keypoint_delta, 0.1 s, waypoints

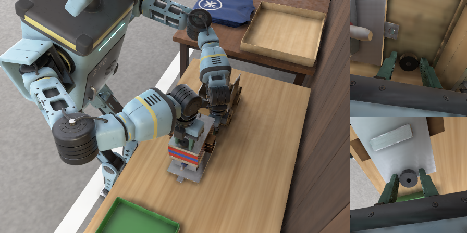R 14 817 571, -1 100 -1, 86 1 -50, 41. L 145 992 755, 0 100 -1, 40 0 91, 46. Base. Camera 1005, -2 77 64, 100 2 0

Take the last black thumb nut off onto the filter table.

R500501500534500528467499474 L500500500500500500500500500 B500500500
